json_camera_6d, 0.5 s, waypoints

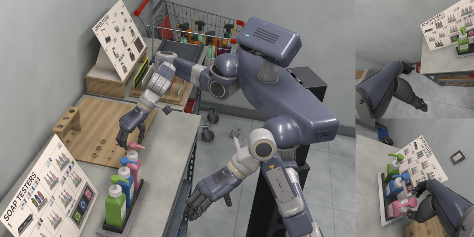R -165 91 1684, -7 82 57, -81 29 -51, 43, tips 15 17 124, 24 75 125, 6 76 125, -10 41 61, -21 40 57. L 85 239 1251, -6 82 57, 95 -12 27, 96, tips 15 12 123, 21 -106 124, 4 -106 125, -13 -107 122, -28 -104 102. Base. Camera 1286, 6 -82 -57
{"right": {"position": [-0.165, 0.091, 1.684], "rotation": [0.578, 0.501, -0.644, -0.813, 0.288, -0.505], "gripper": 0.043, "thumb": [0.015, 0.017, 0.124], "index": [0.024, 0.075, 0.125], "middle": [0.006, 0.076, 0.125], "ring": [-0.010, 0.041, 0.061], "little": [-0.021, 0.040, 0.057]}, "left": {"position": [0.085, 0.239, 1.251], "rotation": [-0.292, -0.564, 0.772, 0.955, -0.120, 0.273], "gripper": 0.096, "thumb": [0.015, 0.012, 0.123], "index": [0.021, -0.106, 0.124], "middle": [0.004, -0.106, 0.125], "ring": [-0.013, -0.107, 0.122], "little": [-0.028, -0.104, 0.102]}, "base": [0.000, 0.000, 0.000]}

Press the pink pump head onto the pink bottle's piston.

{"right": {"position": [-0.110, 0.004, 1.662], "rotation": [0.578, 0.501, -0.644, -0.813, 0.288, -0.506], "gripper": 0.042, "thumb": [0.015, 0.018, 0.124], "index": [0.024, 0.076, 0.125], "middle": [0.006, 0.076, 0.125], "ring": [-0.010, 0.041, 0.065], "little": [-0.021, 0.039, 0.059]}, "left": {"position": [0.085, 0.239, 1.251], "rotation": [-0.292, -0.564, 0.772, 0.954, -0.119, 0.273], "gripper": 0.096, "thumb": [0.015, 0.012, 0.123], "index": [0.021, -0.106, 0.124], "middle": [0.004, -0.106, 0.125], "ring": [-0.013, -0.107, 0.122], "little": [-0.028, -0.104, 0.102]}, "base": [0.000, 0.000, 0.000]}
